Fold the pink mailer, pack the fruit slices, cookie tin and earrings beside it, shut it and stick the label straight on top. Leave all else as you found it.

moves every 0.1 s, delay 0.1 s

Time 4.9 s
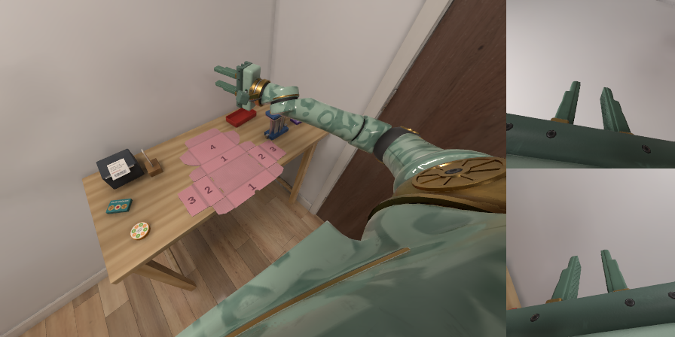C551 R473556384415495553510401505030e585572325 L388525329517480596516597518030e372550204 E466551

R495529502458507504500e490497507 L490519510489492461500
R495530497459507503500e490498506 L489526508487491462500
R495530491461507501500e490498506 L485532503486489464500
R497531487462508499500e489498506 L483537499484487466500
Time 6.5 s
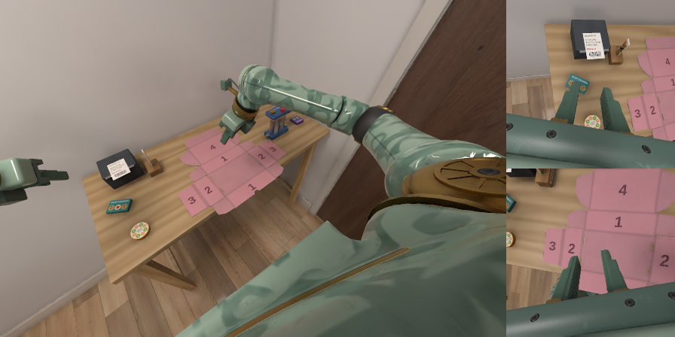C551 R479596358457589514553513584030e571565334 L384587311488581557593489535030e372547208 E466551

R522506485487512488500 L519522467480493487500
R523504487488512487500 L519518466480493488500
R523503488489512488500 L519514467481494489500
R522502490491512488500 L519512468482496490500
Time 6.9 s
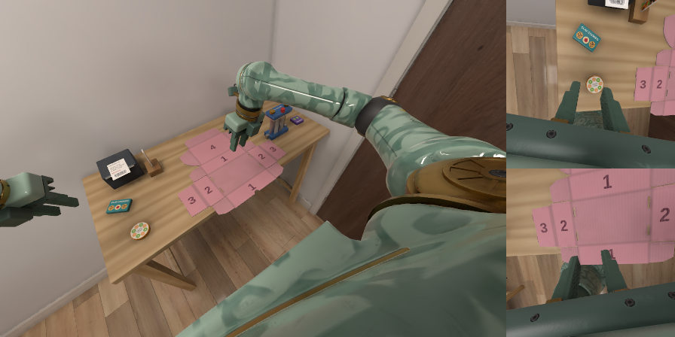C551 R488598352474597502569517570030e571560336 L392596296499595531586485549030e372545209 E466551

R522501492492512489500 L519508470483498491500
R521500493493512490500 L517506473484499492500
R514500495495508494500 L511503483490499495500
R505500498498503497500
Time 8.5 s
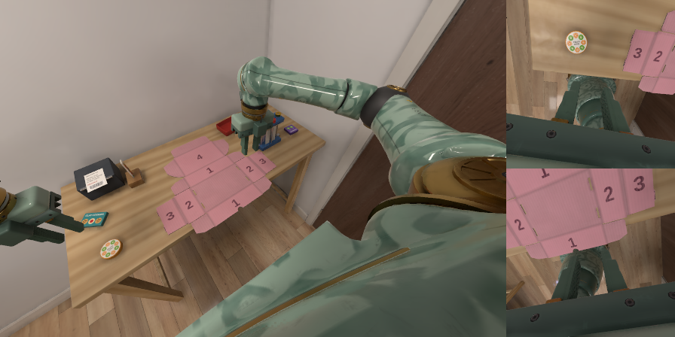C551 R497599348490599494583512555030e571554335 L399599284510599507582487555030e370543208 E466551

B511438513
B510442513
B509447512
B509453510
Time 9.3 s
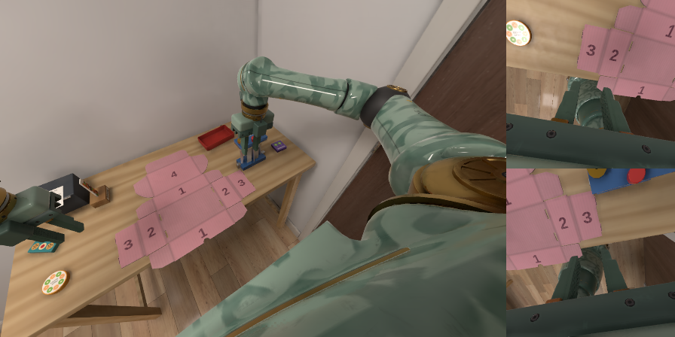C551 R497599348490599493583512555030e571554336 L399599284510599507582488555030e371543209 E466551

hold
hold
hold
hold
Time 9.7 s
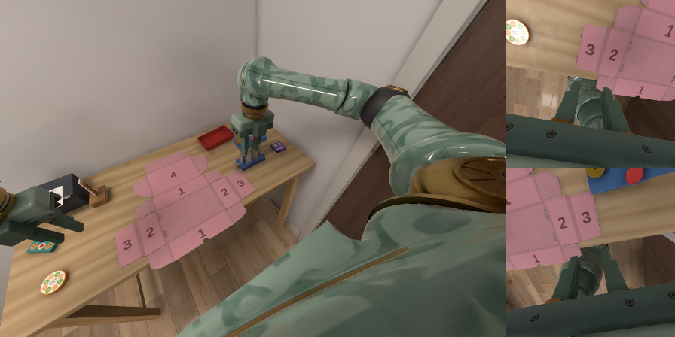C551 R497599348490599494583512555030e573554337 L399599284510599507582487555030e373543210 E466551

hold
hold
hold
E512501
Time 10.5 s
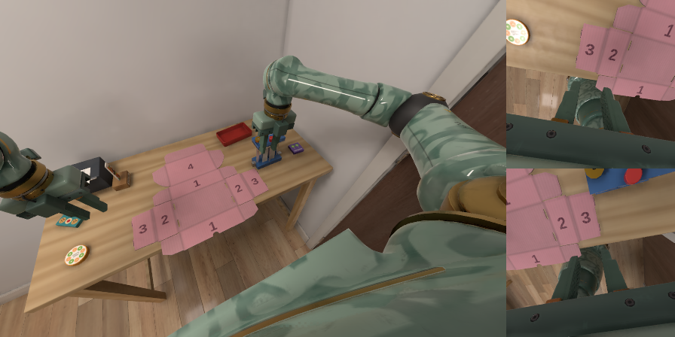C552 R517599347489599496591512540030e590554323 L410599301511599505591488540030e371543232 E476551

E605506
E578505
hold
hold
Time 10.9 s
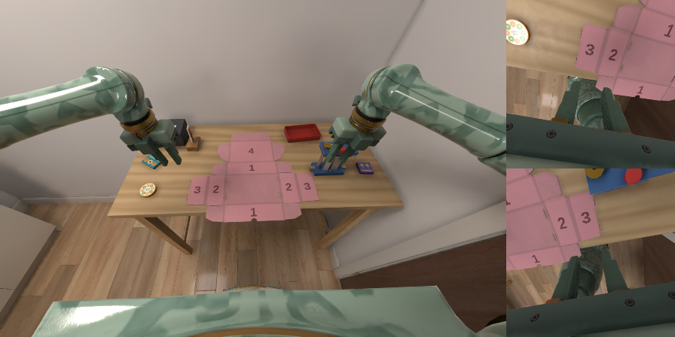C553 R563598331488599500599512500030e619554279 L446599331512599500599488501030e382542284 E500553

hold
hold
hold
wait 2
R501510499500500499470 L498510499500500501470
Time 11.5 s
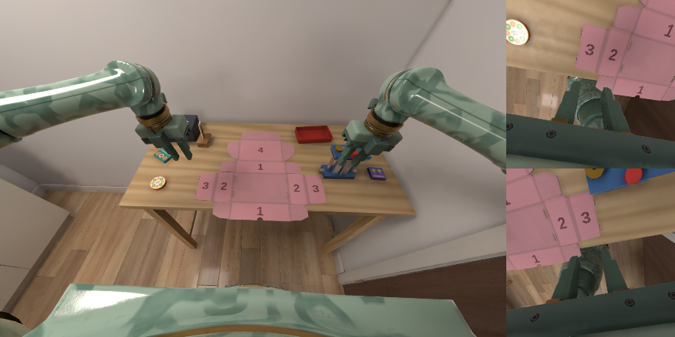C553 R567598328488599501599512496030e621554274 L450598333512599500599488496030e384542289 E502553

R503523498500500498500 L495523498500500502500
R505540496500500497500 L492541497500500503500
R507552496500500496500 L490553496500500504500
R508561495499499495500 L488561494500500505500
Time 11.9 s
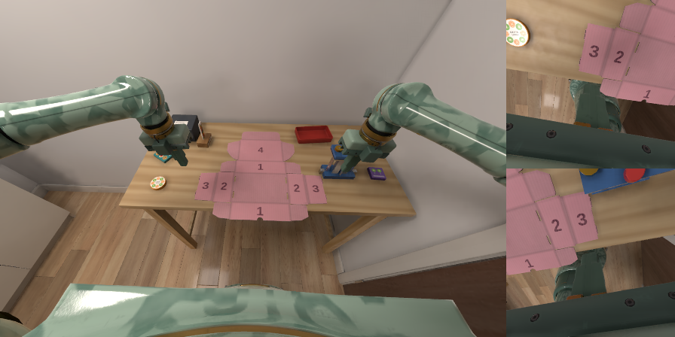C553 R568607328490600501599510496000e621557273 L448608333510600500599490496000e384546288 E502553

R508562495500499494500 L488561495501500506500
R508558496500500495500 L488559496501500505500
R506551496500500496500 L491552496501500504500
R504540497 L494540497
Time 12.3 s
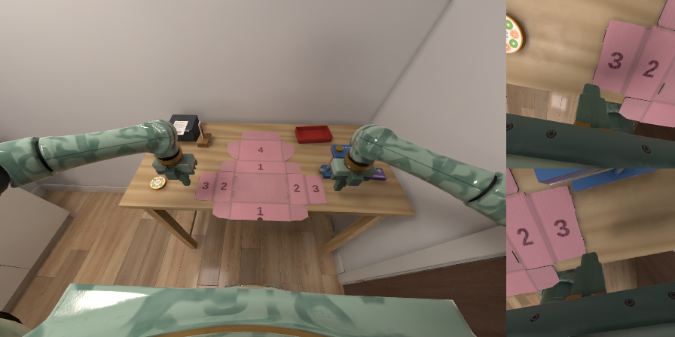C553 R571632326498600500600502496000e618568271 L443633331503600500600497496000e387558287 E502553

R502528498 L497528499500500501500
R501517500501500499500 L499518500
R500510500 L500511499
R499504500 L500505499
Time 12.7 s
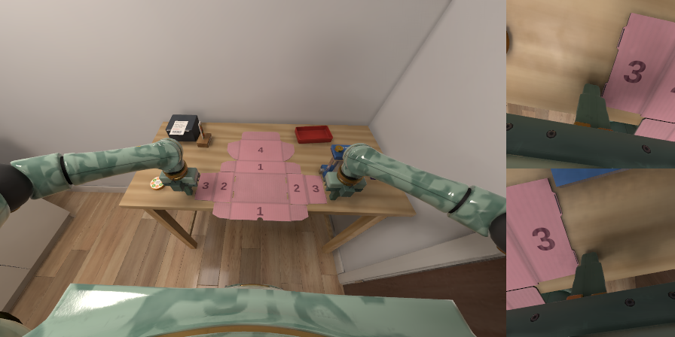C553 R572646325500600500600500497000e615574270 L442647330500600499600500496000e389564287 E502553

hold
hold
R500503499 L500503500
R500505499 L500505500
L500506500
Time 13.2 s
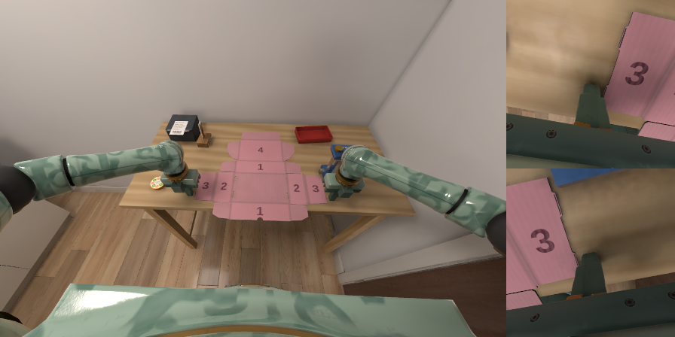C553 R572647326500600500600500497000e615575270 L442648330500600500600500496000e389565287 E502553

R500506499
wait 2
R500504500 L500504500
R498503501 L502503500500500500500
R492502502 L508502499
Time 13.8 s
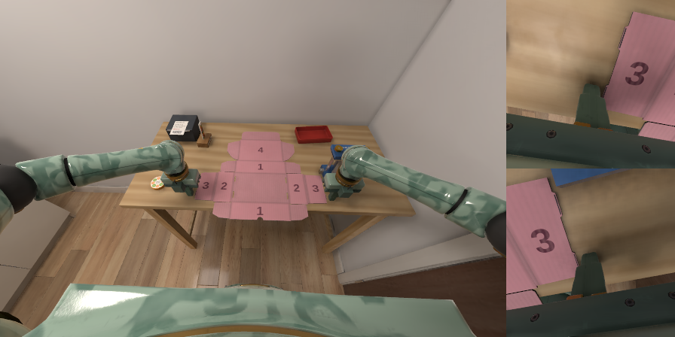C553 R572646326500600500600500497000e615575270 L442648331500600500600500496000e390565287 E502553

R487502502 L514502499
R487501502 L513501500
R492500501 L507500500
R490497501 L503497500
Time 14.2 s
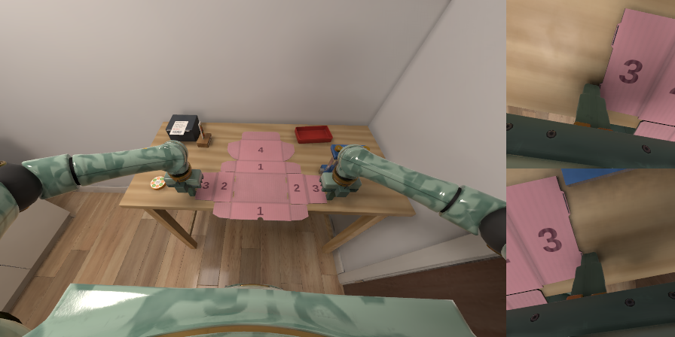C553 R570646326501600500600499496000e613575272 L444648330499600500600501496000e391565289 E502553

R486495501 L499495500
R479495500 L492494500
R473496500 L486496500
R471496500 L484496500
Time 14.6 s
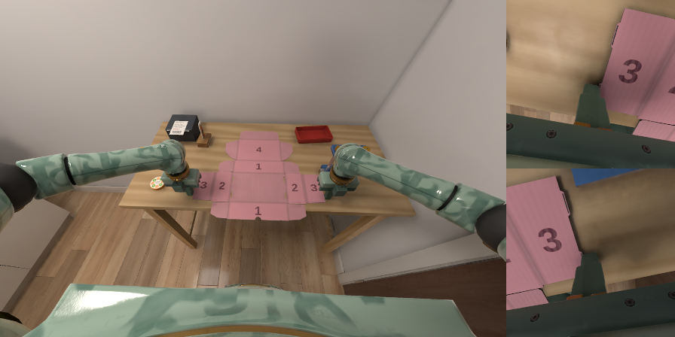C553 R567645326502600500600498496000e612575273 L441647330498600500600502496000e389564287 E502553

R473494501 L487495500
R478490500 L495490499500500498500
R483486500 L503485499
R485483499 L510482499
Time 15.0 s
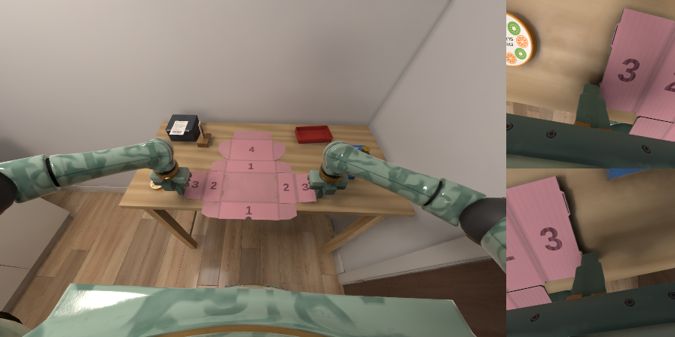C553 R560644327502600500600498496000e608576276 L434645330498600500600502497000e385562284 E502553

R483481500 L515481499
R480482500 L519482499
R476483500 L522484499
R474487500 L525488499
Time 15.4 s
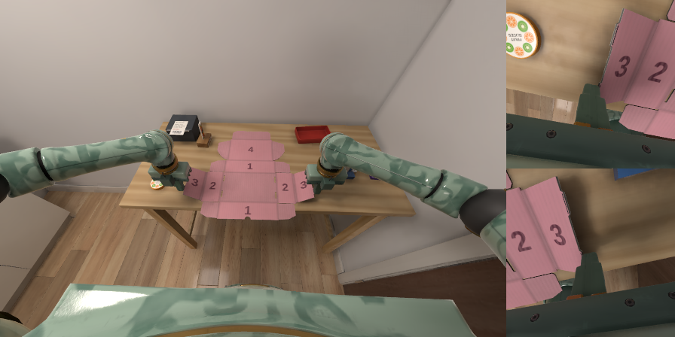C553 R555636327503600500600497496000e607573280 L437637331498600500600502497000e385559285 E502553

R477493500 L523492499
R497503500 L504502500
R518510499 L484510500
R528515498 L474515500
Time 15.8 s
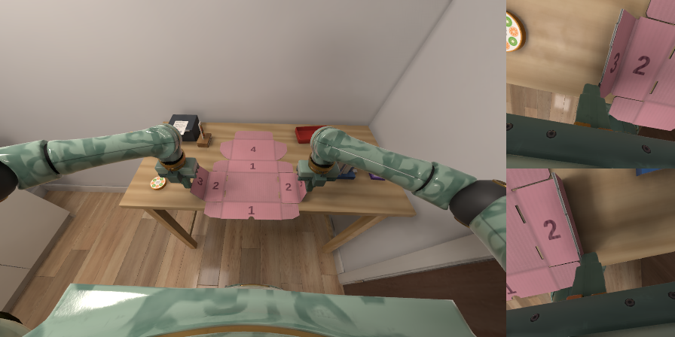C553 R549632327501600500600499497000e605572282 L443633330499600500600501497000e387558287 E502553

R525514499 L475513501
R511503502 L489503503
R495491507 L505492507
R479486519 L522487517
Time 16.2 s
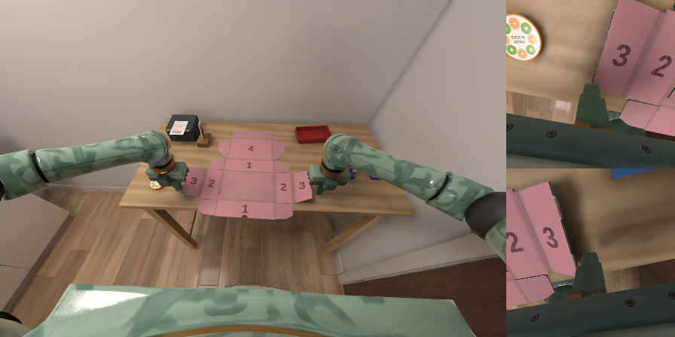C553 R557637327500600500600500497000e609573278 L435638331500600500600500497000e384559283 E502553

R469489531 L532489529
R472495545 L531495544
R480502554 L524501554
R487510553 L516510553
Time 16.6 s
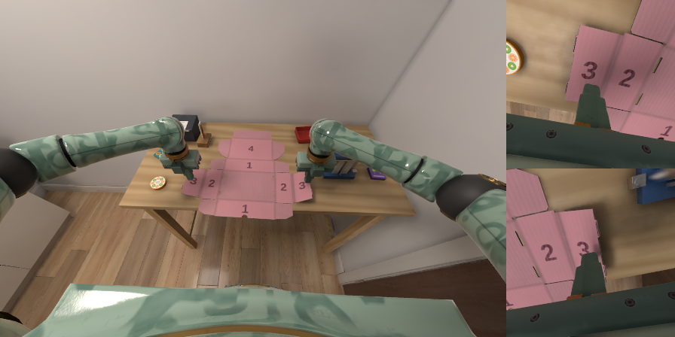C553 R547633339500600499600500497000e597572288 L445634342500600500600500497000e394560293 E502553

R491517545 L510517545
R496519529 L505519529
R498516515 L503516516
R500510505 L501510506
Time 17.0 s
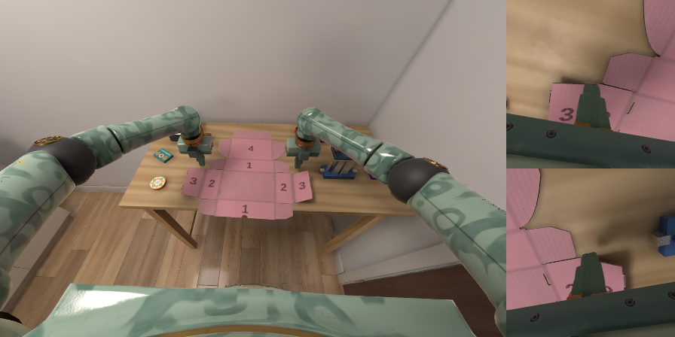C553 R543639357500600499600500496000e579572296 L451640360500600499600500497000e413564301 E502553

hold
hold
hold
R501500500 L500500499
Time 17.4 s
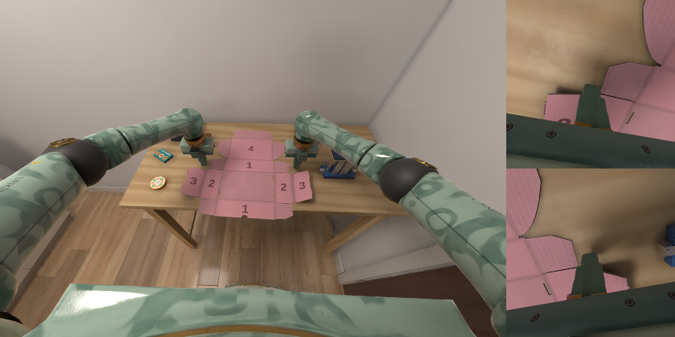C553 R543641359500600500600500497000e576573296 L451643362500600500600500496000e415565302 E502553

R503499499 L502500498 B501503499
R504499499 L504499497 B502506498
R506500498500499500500 L505499496500499500500 B502509497
R506500498 L506500495 B503511496
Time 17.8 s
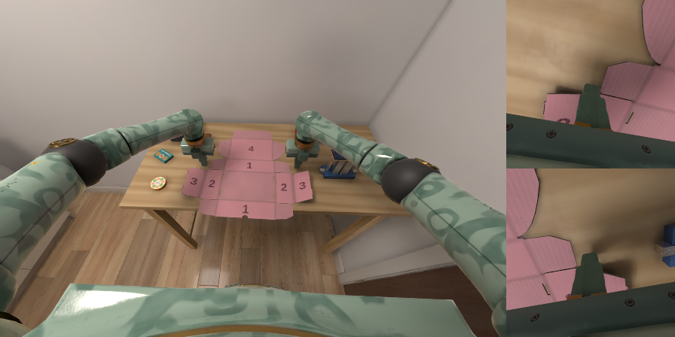C553 R544641359500600500600500496000e577573296 L452643361500600500600500497000e415565302 E502553

R508499497500499500500 L509500494500499500500 B503514496
R509499497500499500500 L510500494 B504514496
R509500497 L509500495500499500500e501497502 B503514495
R509500497500499500500 L508499495 B503513495
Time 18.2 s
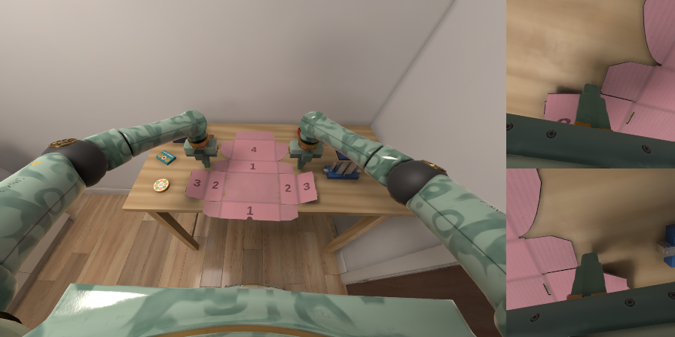C553 R548641358500600500600500498000e580573295 L455643359500600500600500498000e415566302 E502553

R509500497 L508499495 B503512496
R506498498 L506499495500499500500 B503510497
R504499499 L505500497 B502508498
hold
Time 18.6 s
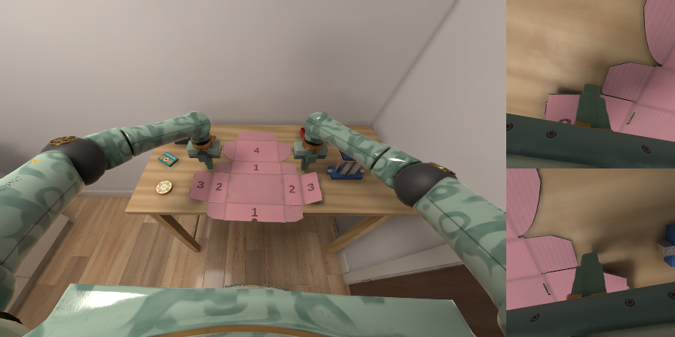C553 R551641357500600500600500499000e583573294 L458643357500600500600500499000e415565302 E502553

hold
L501499499
hold
hold
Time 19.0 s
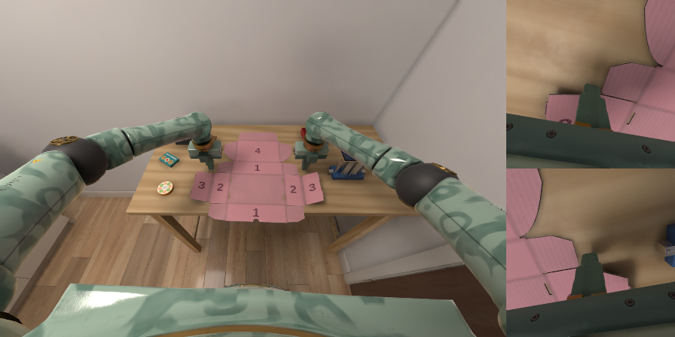C553 R551641357500600500600500499000e584573294 L459643357500600500600500500000e415565303 E502553

hold
R498507501500501500500 L501506505500502500500
R497513502500502500500 L502513511500503500500
R497515502500502500500 L503515509
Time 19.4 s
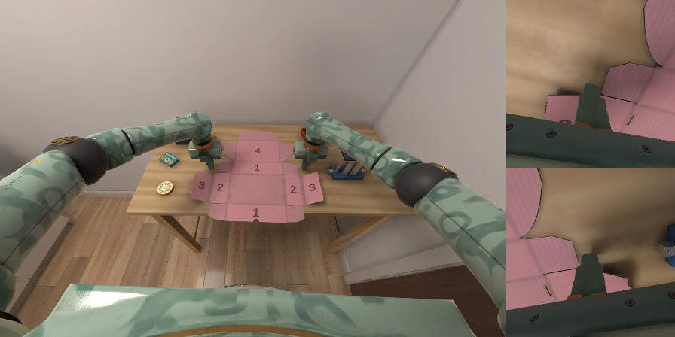C553 R551642357500600500600500498000e583574294 L459643358500600500600500499000e417565303 E502553

R496511501 L503511503
R492506499 L507506499
R488503499 L511504499
R488502500 L512503499
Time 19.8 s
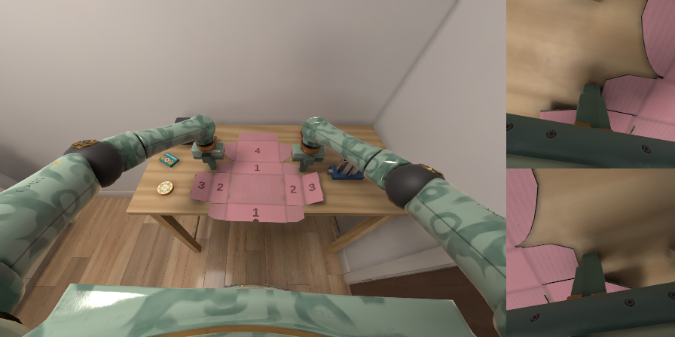C553 R550646358501600500600499496000e579575295 L460648361499600500600501497000e422568304 E502553

R492500500 L508501499
R495497500 L506497499
R494492500 L506493499500500498500
R493486500 L507486499
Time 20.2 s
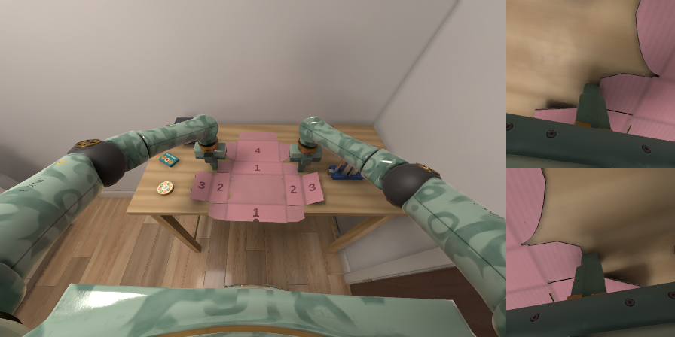C553 R548646358502600500600498496000e578575294 L462647360498600500600502497000e423567303 E502553

R491482499 L509482498
R489481500 L512481499
R488484500 L512485499
R496496500500500504500 L505496499500500496500
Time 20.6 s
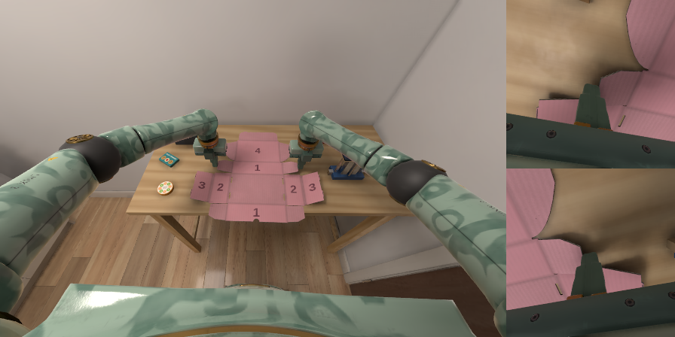C553 R547640358502600500600498496000e580573295 L463641360499600500600501497000e422565304 E502553

R505507499500500506500 L495508499500500495500
R509505499500500505500 L489515499500500495500
R509496499501500504500 L487513500500500496500
R506493499 L491507499
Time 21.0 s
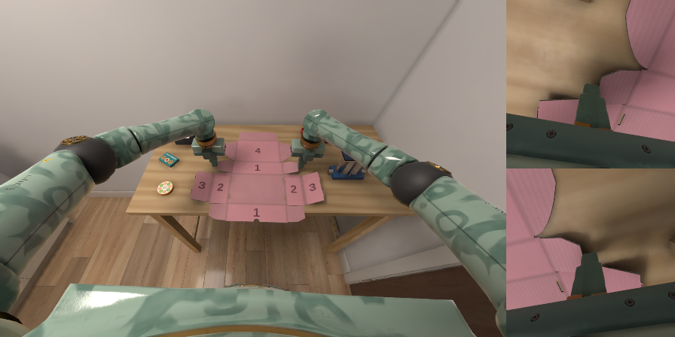C553 R548640358497600500600503496000e582573294 L462643360504600500600496497000e419566303 E502553

hold
L500500500
hold
hold
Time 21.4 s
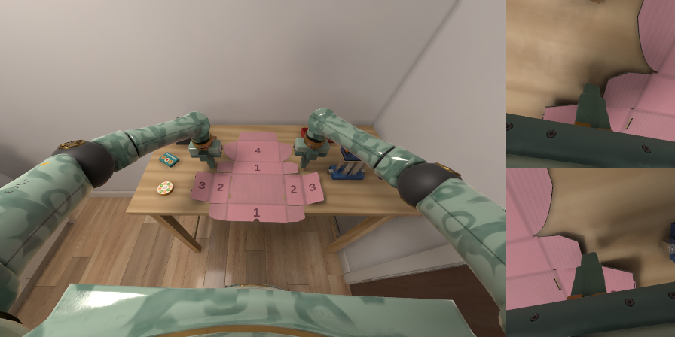C553 R549638358495600501600505496000e585573293 L460645360505600500600495497000e418567302 E502553

L500499499
hold
R495499500 L500500499
R486499500 L501503499
R473499501 L502505499
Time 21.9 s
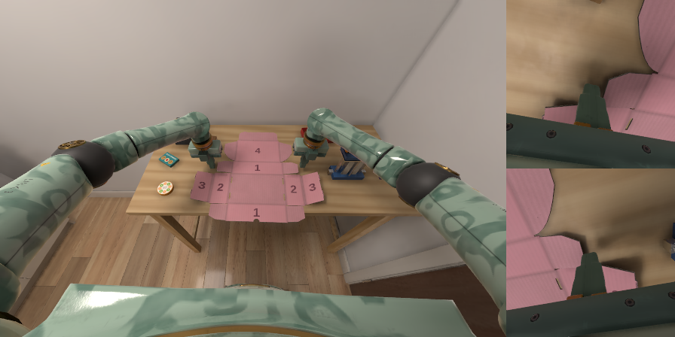C553 R548638358495600501600505496000e584573293 L460645360505600500600495497000e418567302 E502553

R459499501500499500500 L502506499
R453501501 L501504500
R458506500
R471513500
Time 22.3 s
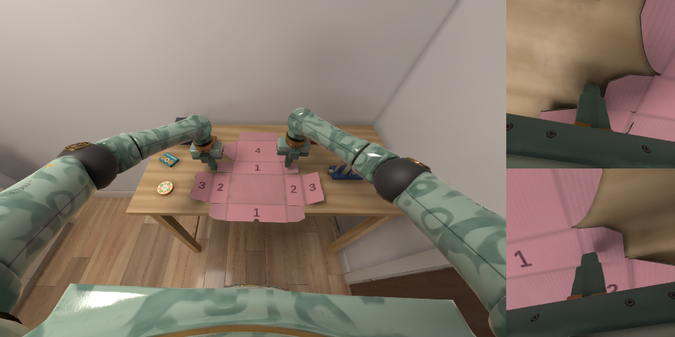C553 R532639358495600500600505497000e574573297 L460647360505600500600495497000e419568302 E502553

R484518500 L501499499
R493518500
R496514499
R498508499
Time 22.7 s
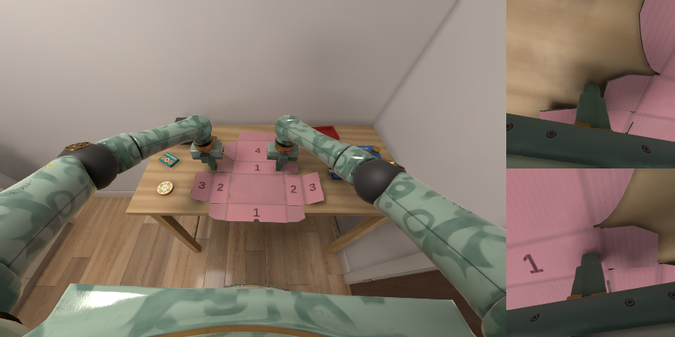C553 R525645359495600500600505497000e563575297 L460647360505600500600495497000e419568302 E502553

R499507499500500500500
hold
hold
hold
hold
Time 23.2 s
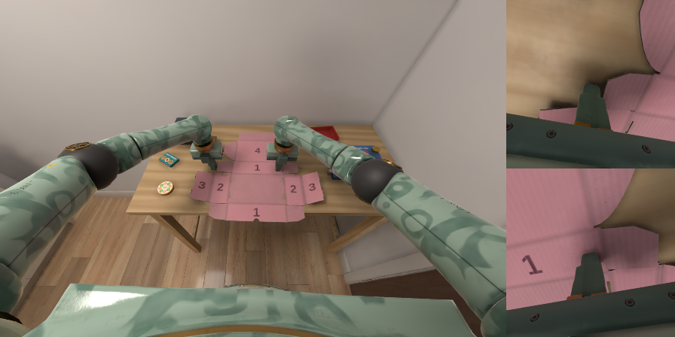C553 R525646359495600501600505497000e562575298 L460647360505600500600495497000e419568303 E502553

hold
L500500502
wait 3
L505500501
L511500501
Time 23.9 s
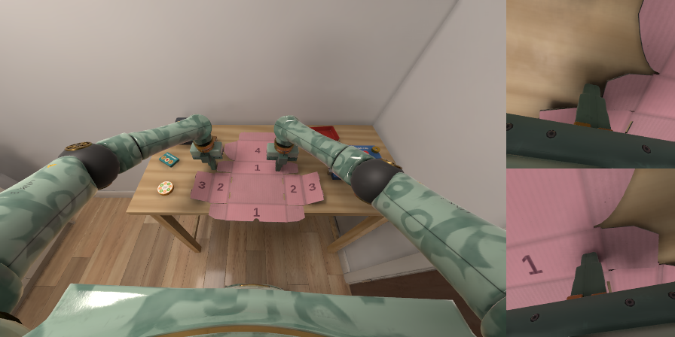C553 R525646359496600501600504497000e562575298 L461647360505600500600495497000e420568303 E502553

L510496501
L508491500500500499500
L510487500500500498500
L513485500500500497500
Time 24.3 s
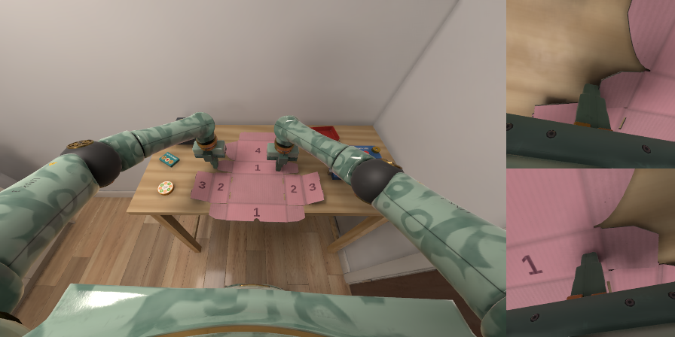C553 R526646359496600501600504497000e562575298 L463644360505600500600495497000e421567303 E502553

L516485500500499496500
L518485500
L520488500500500497500
L523492500499500496500
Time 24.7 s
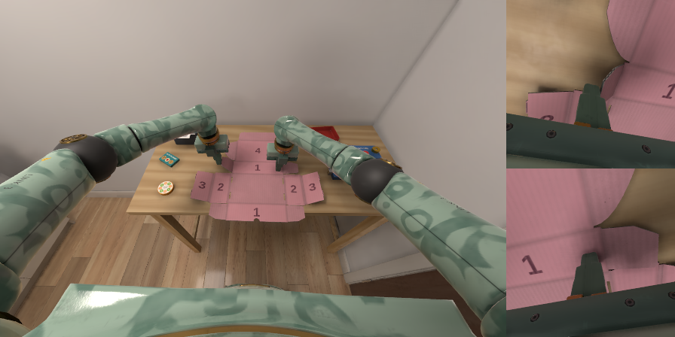C553 R525646359496600501600504497000e562575298 L469637360508600500600492497000e420565304 E502553

L523494500
L523498501500500498500
L523503501e516499503
L522508500
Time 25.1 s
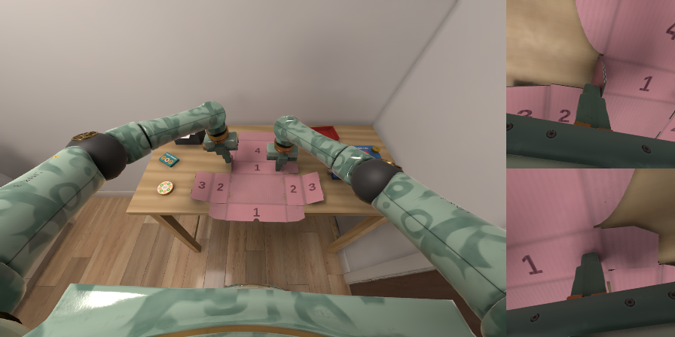C553 R525646359496600501600504497000e562575298 L478635360512599500599488497000e425564306 E502553

L520513500
L518517500
L513520501
L509520501
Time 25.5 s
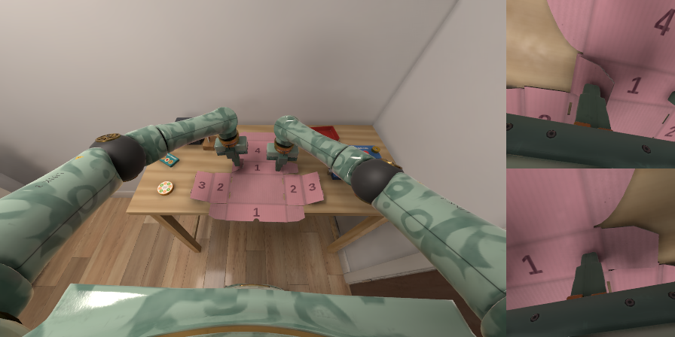C553 R525646359495600501600505497000e562575298 L486641359512599500599488497000e433566306 E502553

L505517501
R499505499 L502511501
R502497499 L501507501
R507488499
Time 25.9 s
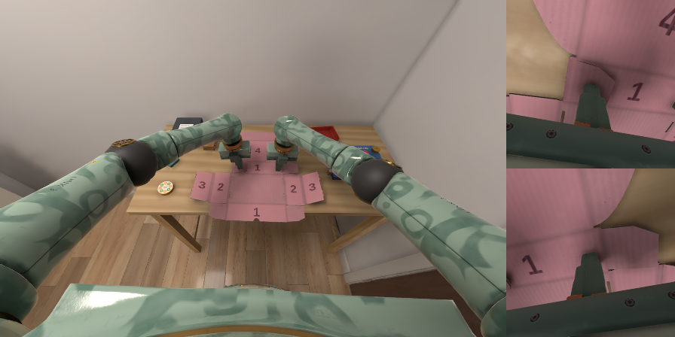C553 R525645359496600501600504497000e562575298 L488646360512599500599488497000e439569305 E502553

R523480500
R538479501e540493498
R550489500
R551500500
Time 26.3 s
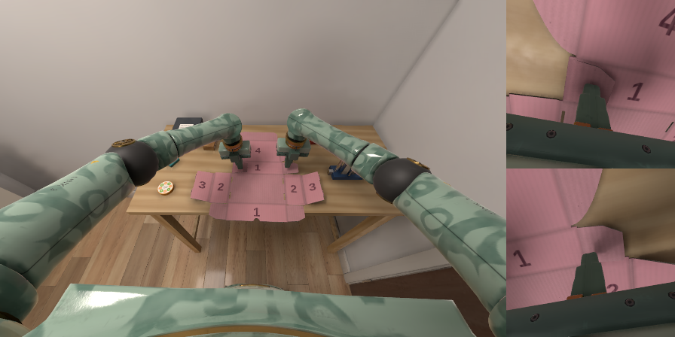C553 R536638359495600501600505497000e573573297 L488645360512599499599488497000e439569305 E502553

R538512499
R521517500
R508517501
R501513501
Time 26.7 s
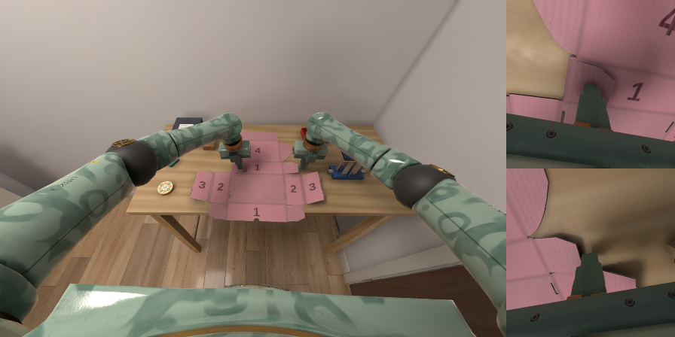C553 R550643358495600501600505497000e583574294 L488645360512599499599488497000e439569305 E502553

R494508501
R489503501
R490497501
R492492501
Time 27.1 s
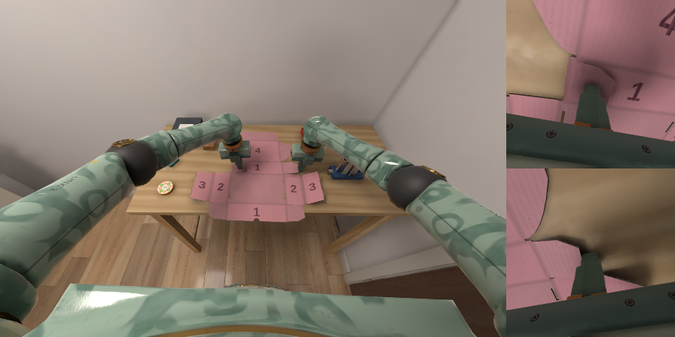C553 R548645358495600500600505497000e581576294 L488645360512599499599488497000e439569305 E502553

R490488501500500502500
R488485501500500503500
R485484502500500504500
R483486502
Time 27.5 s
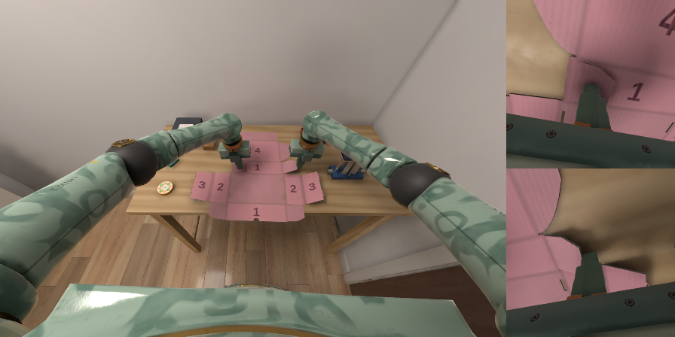C553 R545640358494600501600506497000e581574295 L488645360512599499599488497000e439569305 E502553

R480488502500499503500
R477491501500499504500
R476494501
R476498501500500502500
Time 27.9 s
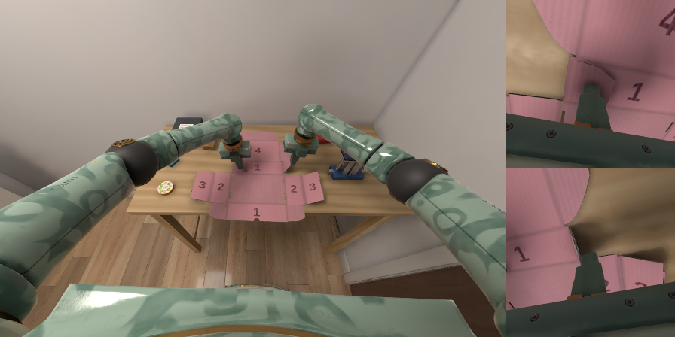C553 R538635358490599501599510497000e580573296 L488645360512599499599488497000e439569305 E502553

R477503502
R478508501
R480513501
R482517501
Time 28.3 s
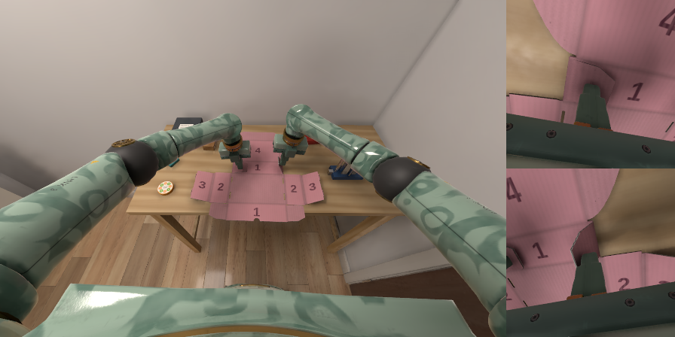C553 R528636359488599501599512497000e573573297 L488645360512599499599488497000e439569305 E502553

R487520501
R490521501
R495517501
R498510501 L500506500
